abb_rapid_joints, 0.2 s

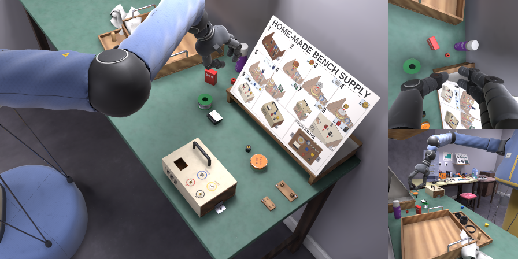R joints 100 28 -110 96 -52 -14 140, 932 -32 188, 46 20 -87, 84 22 50, 20, tips 0 -22 177, 15 21 178, -15 21 178. Torso joints 739. Base. Camera 608 -993 1159, 13 58 -80, 98 -22 0
MoveAbsJ [99.7,28.1,-109.7,96.0,-52.4,-14.3,140.2], vmax, fine, tool0;
g_MoveTo 20.0;
Set_thumb [0.0,-21.8,176.7];
Set_index [15.2,20.6,178.3];
Set_middle [-15.2,20.8,178.3];
Set_torso [739.1];
Set_base [0.0,0.0,0.0];

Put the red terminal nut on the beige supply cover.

MoveAbsJ [98.2,25.8,-109.0,92.5,-50.9,-12.5,139.7], vmax, fine, tool0;
g_MoveTo 20.2;
Set_thumb [0.0,-22.0,176.8];
Set_index [15.2,20.9,178.4];
Set_middle [-15.2,20.7,178.6];
Set_torso [738.3];
Set_base [0.1,0.0,0.0];
